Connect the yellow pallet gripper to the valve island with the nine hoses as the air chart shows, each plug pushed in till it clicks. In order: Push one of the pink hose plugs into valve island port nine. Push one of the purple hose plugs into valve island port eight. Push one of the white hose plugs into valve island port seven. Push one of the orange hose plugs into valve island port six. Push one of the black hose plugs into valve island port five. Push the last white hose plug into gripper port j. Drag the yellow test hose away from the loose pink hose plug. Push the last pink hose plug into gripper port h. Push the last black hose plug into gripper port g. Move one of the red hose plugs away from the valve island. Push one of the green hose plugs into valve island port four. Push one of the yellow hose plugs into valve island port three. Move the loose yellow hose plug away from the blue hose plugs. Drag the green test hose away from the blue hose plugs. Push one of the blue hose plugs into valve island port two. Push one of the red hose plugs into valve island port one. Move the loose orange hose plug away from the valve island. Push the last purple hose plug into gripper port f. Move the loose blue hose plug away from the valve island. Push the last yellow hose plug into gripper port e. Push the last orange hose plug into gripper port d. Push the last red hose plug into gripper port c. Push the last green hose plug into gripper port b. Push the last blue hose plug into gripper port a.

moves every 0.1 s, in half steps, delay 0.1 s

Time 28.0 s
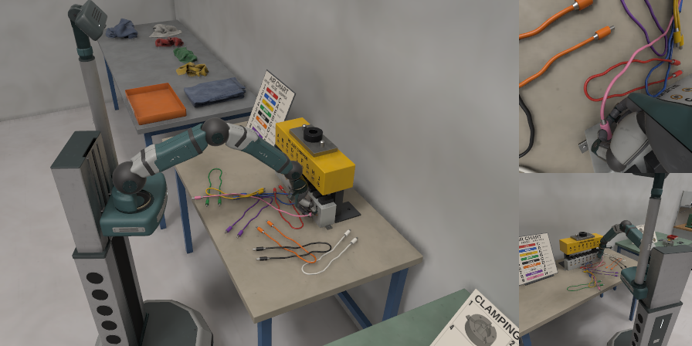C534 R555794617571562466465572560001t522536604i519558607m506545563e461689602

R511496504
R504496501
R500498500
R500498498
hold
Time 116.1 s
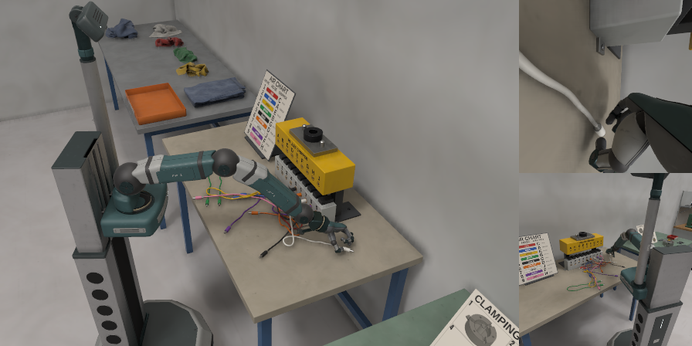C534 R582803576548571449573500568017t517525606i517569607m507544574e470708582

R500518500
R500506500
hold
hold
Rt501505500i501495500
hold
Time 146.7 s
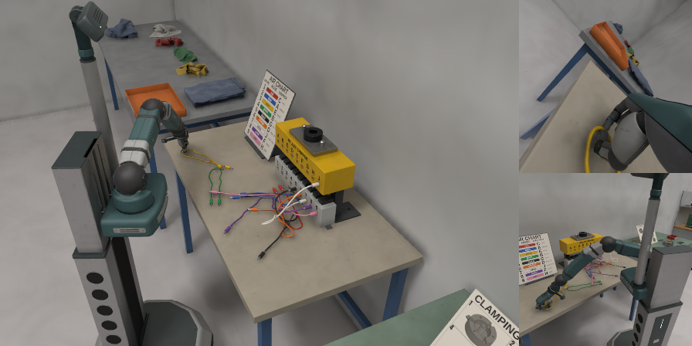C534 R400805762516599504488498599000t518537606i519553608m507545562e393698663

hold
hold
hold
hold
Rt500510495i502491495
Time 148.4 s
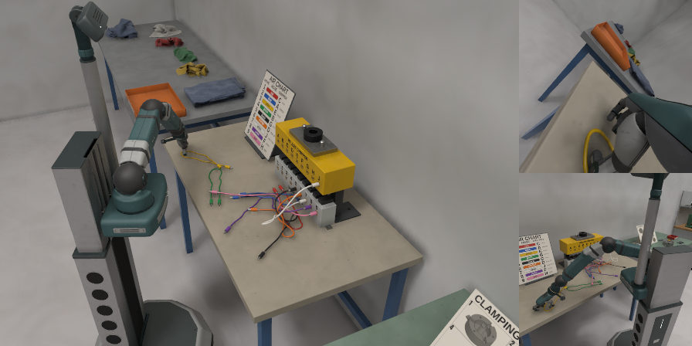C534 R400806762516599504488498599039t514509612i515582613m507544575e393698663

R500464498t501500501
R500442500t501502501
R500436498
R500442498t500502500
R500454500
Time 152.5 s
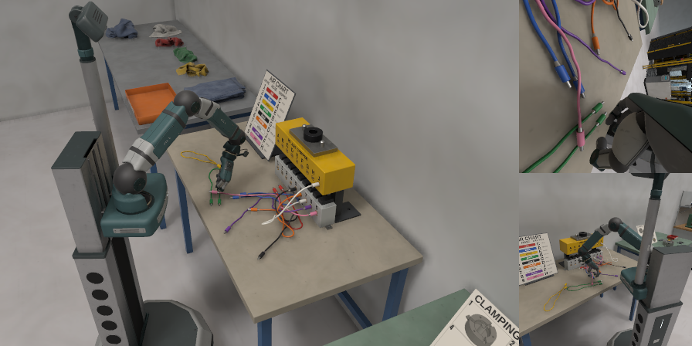C534 R449793666444582513508521403015t517526606i517568608m507544575e432679638

R476548516472506502500
R485538510482504501500
R494520503492502501500
hold
R502500498500500500500
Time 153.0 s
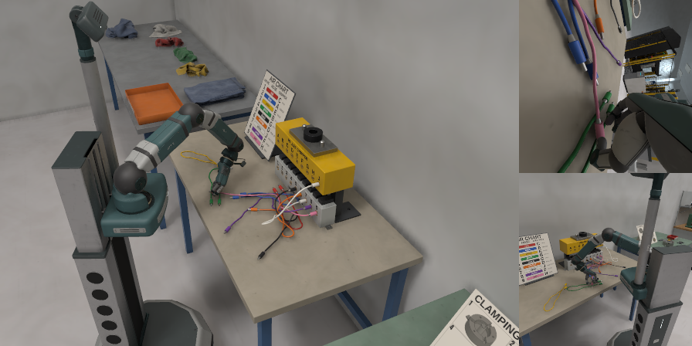C534 R444803669443582499503500400015t517526606i517568608m507544575e433696647

hold
R502502500
R506506501500502500500
R510510502
R509510503500502500500
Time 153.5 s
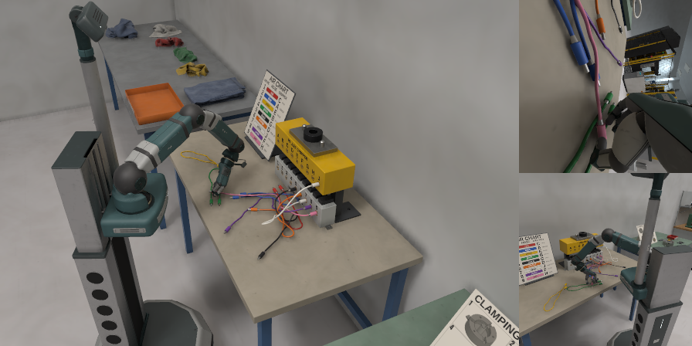C534 R445804669443582499502500400015t517526606i517568608m507544575e433697647

hold
hold
hold
Rt501505500i501495500
hold
Ri501495500
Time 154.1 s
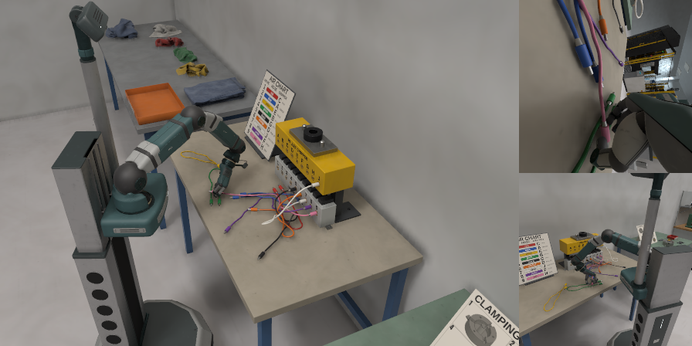C534 R446805670443582499501500400010t517529606i518564608m507544575e434698647

Rt500502500i500495500
Ri500495500
Rt500502500i500495500
Rt500503500i500495500
Rt501503498i501497498m500500499
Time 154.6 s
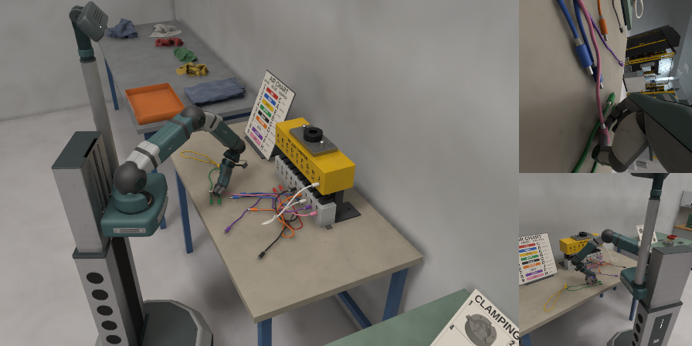C534 R446805670443582499501500400005t517531607i518559608m507544575e434698647

Rt501511494i502490494m500500497
Rt503519489i504484489
R500486500t502520488i504482488m500500497
R502462500t502522486i504480487m500500497
R500444500m500500497
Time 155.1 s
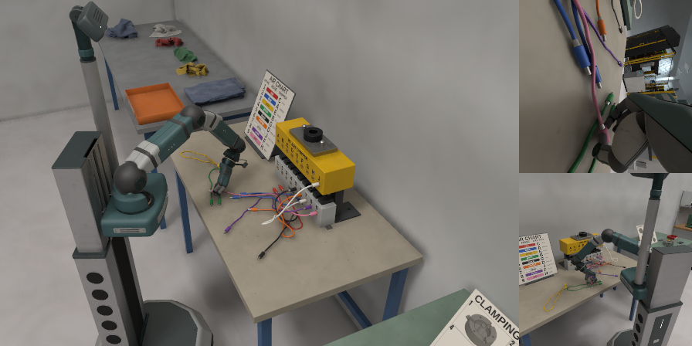C534 R446801670443582499501500400003t518532607i519558608m507544571e434696646

R500442498m500500497
R500456498m500500497
R500478500
Rt502522485i504480486m500500497
hold
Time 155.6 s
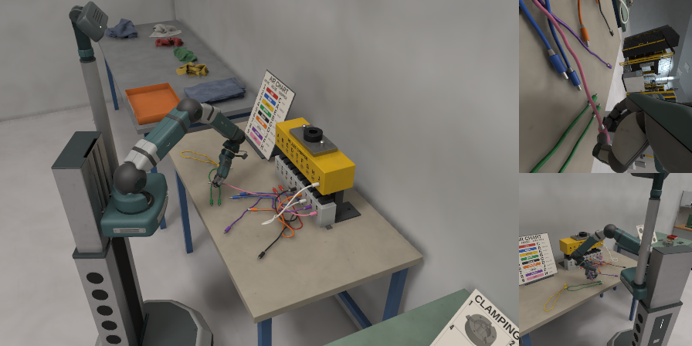C534 R446792670443582499501500400003t518533608i519558608m507544566e432689644

Rm500500497
hold
R506496497505498503500
R519492489516492510500m500501499
R535484480531482517500
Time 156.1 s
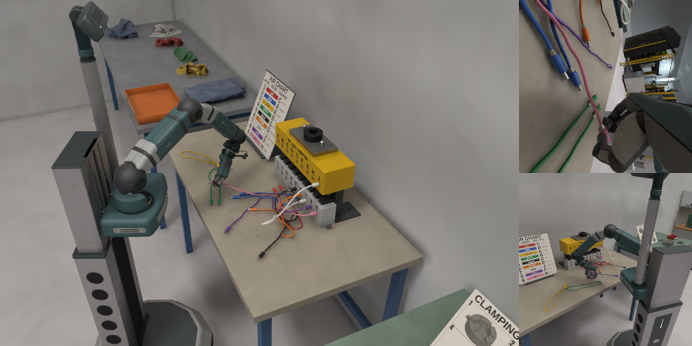C534 R448792669440580502504505400003t518533608i518558608m507544563e433688643

R550478472544472523500
R564472468557462526500
R575466462566450524500
R581462461570440519500
R581460463567432514500
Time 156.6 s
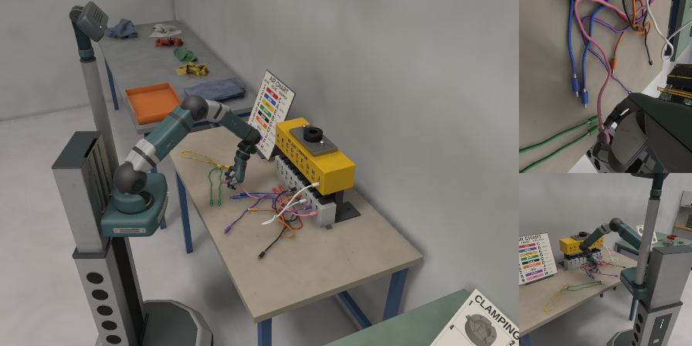C534 R465783660421561511533557425003t518533608i518558608m507545563e441678628

R580460465562426509500
R578460466557422503500
R576456466552418498500
R572452469547416493500
R570448471541412490500
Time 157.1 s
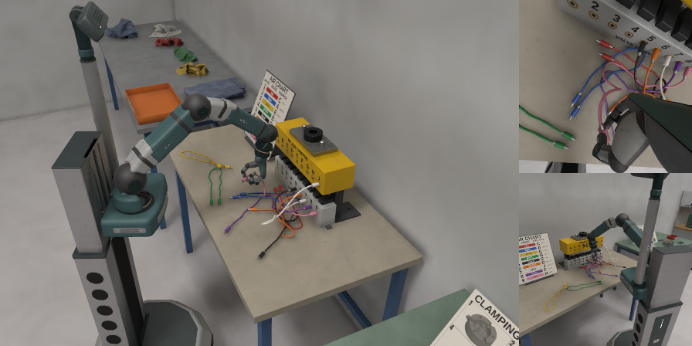C534 R486772650422560482561579498003t518533608i518557608m507545563e444672616

R568444469536410486500
R566442467532408483500
R564442468525408480500
R564442468521406477500
R562442466514406474500
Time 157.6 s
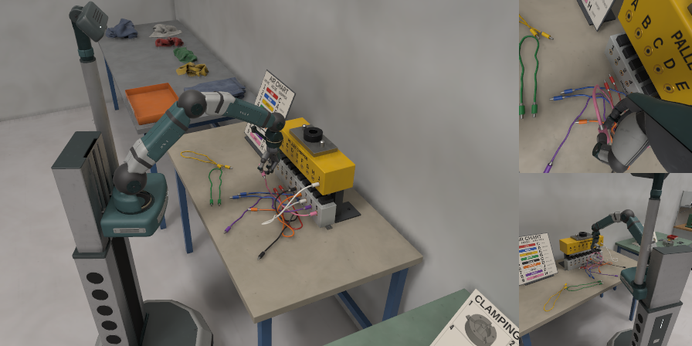C534 R505757640464579450544562565003t518533608i518557608m507545563e441664609

R559444462508408472500
R561442460503408469500
R563448460499408468500
R563460460492408465500
R562480458486412464500
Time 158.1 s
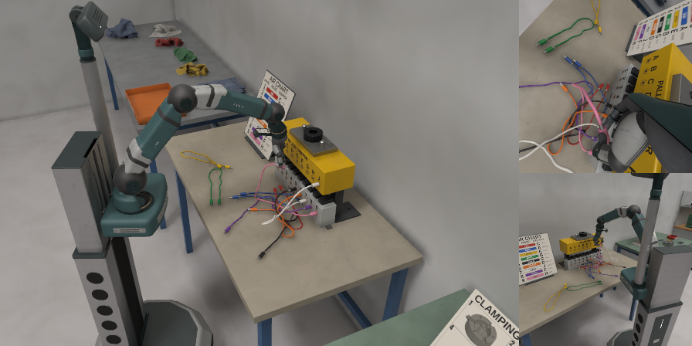C534 R522745631526581448499554584003t518533608i518557608m507545563e435658603

R560506458482418462500
R557532465481432469500t502523484i505480487
R552552480484454478500
R542562494492474487500
R531560503
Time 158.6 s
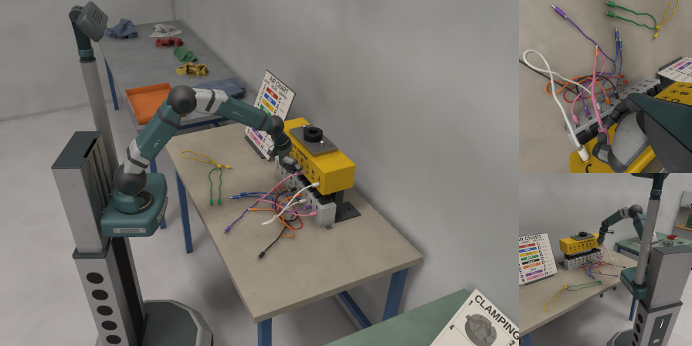C534 R540752624573561468470570565003t519533608i518557608m507545563e438658599

R519542505500496498500
R507520503
hold
R498500500
hold
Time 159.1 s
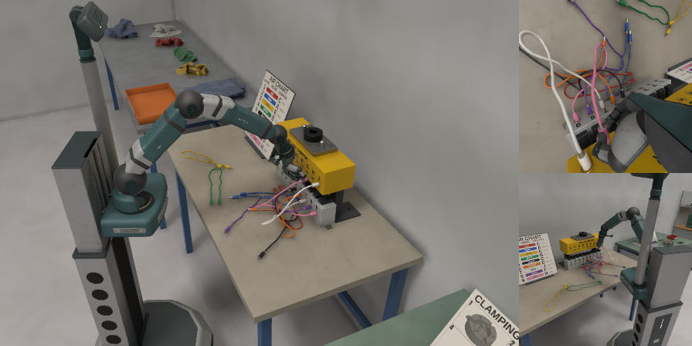C534 R542757625574560469469571564003t519533608i518558609m507545563e441661600

R500500500500500500500
R500500500
R502500502500500502500
R505502503497500509500
R507502505496500513500
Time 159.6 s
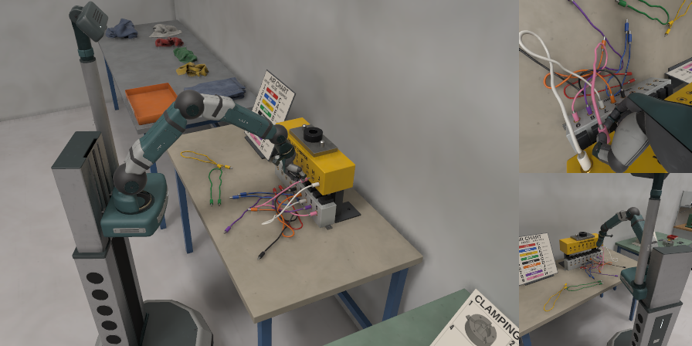C534 R542757625573561469469570564003t519533608i518558609m507545563e441662600

R509502505496500513500
R507502503496500511500
hold
hold
hold
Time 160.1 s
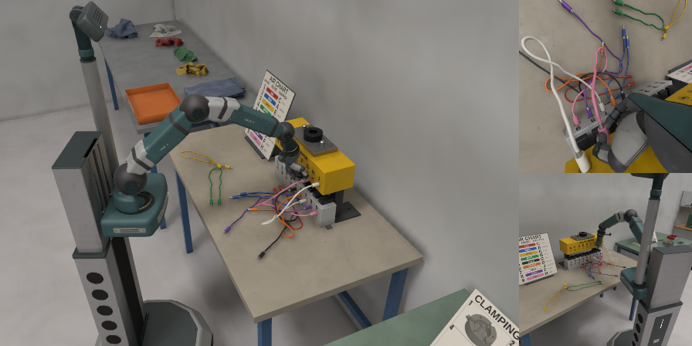C534 R544758626568566467462569562003t519533608i518558609m507545563e445666602

R504500499500498498500
R506500499
R509500503
R511498504
R511498504
R509500503
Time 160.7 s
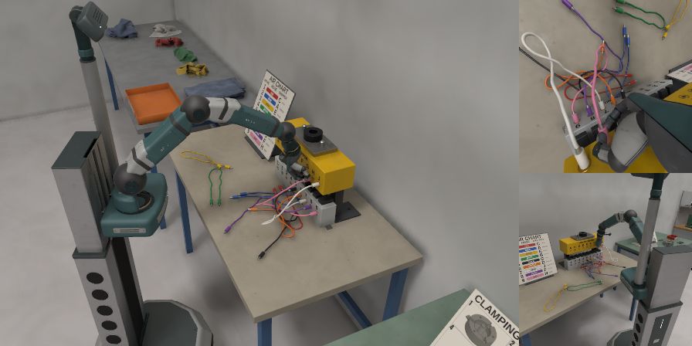C534 R546758626568565468462570561003t519533608i518558609m507545563e446667602

R507500503
R509498503
Rt500522484
hold
hold
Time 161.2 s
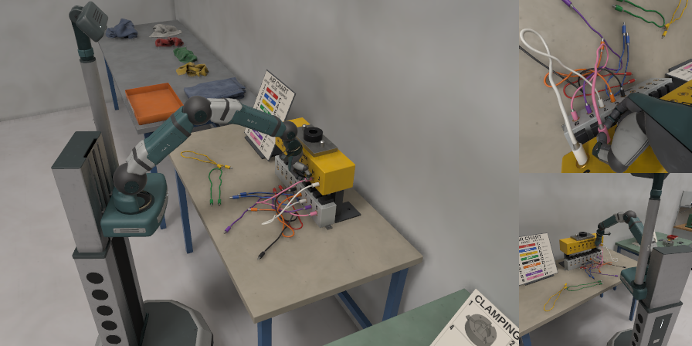C534 R547758627568565468462570561003t519533608i518558609m507545563e447668602

R509500503
R513500506
R518498509
R522498509
R524498508
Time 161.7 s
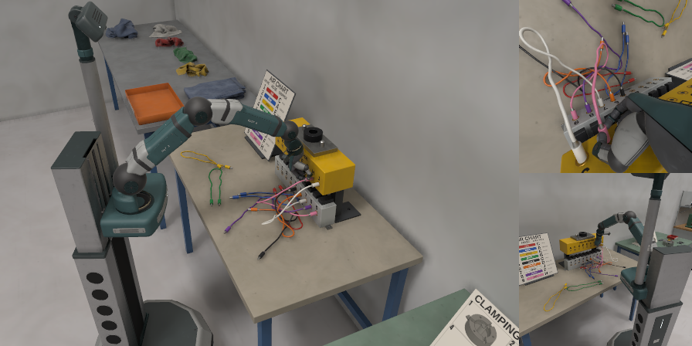C534 R548757628568566468462570561003t519533607i518558609m507545563e449670603

R522496509
Rt500521486i505479485
R519498507
R513498504
R506500501
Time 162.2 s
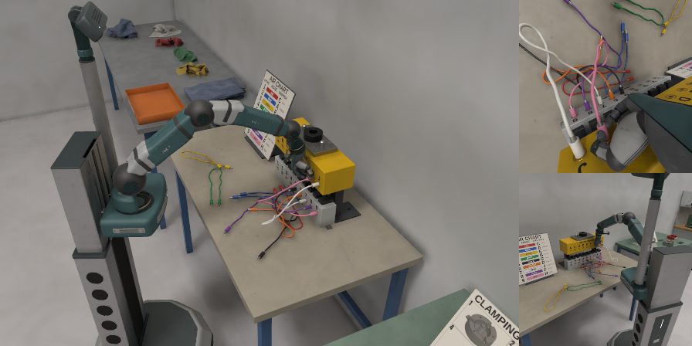C534 R550757628568566468462569561003t523534607i518558609m507545563e449671603

R502500498
R498500498
hold
hold
hold
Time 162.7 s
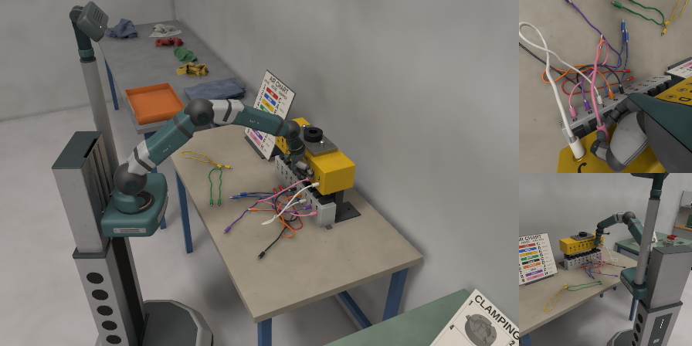C534 R550757628568565468462570561003t522534607i518558609m507545563e449670603

hold
R497500496
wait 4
R500500500
hold
hold
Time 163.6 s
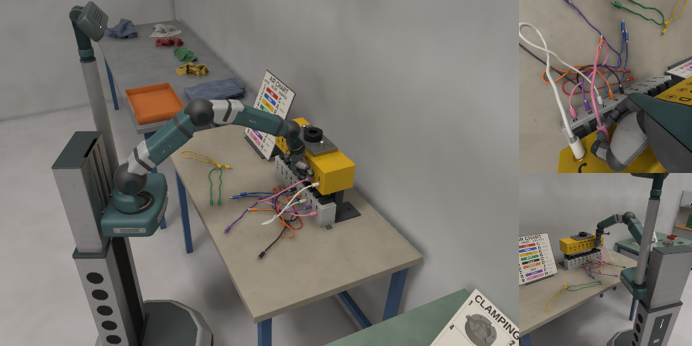C534 R550757628568565468462570561003t522534607i518558609m507545563e449670603

hold
R500500498t499513493i503487492
R498500498t500502499i501497499
R497500496t500498500i500502500
Rt500496500i499504500
Rt499492500i499510499m500500502
R500500500t498491500i499511499m500499506
Rt497496500i499507499m500498507
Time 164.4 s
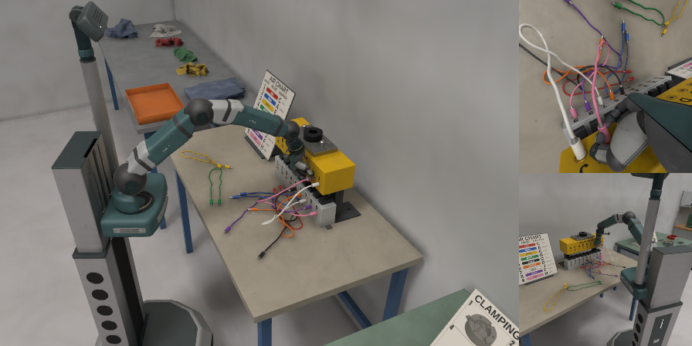C534 R549757628568565468462570561012t521527607i517565608m507545564e449670603

Rt497500500i500502500m500499507
R494494501i500499500m499500505
R479480505500498500500m499501504
R460464506
R443450495
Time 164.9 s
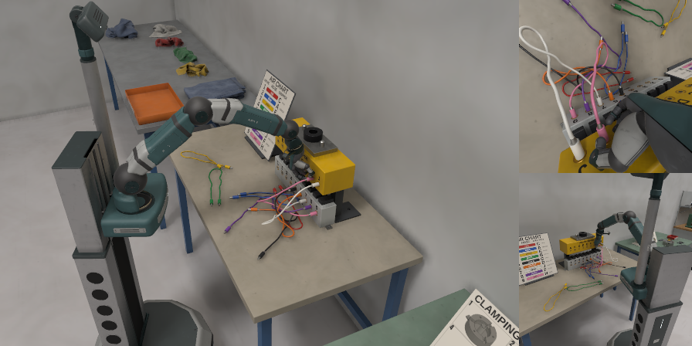C534 R546755628569565468462570561015t518525607i517568608m506544573e445665602

R436446478504512499500m500500501
R439450459514538500500
R448464441523564503500
R454486428529582502500
R455508422535592501500
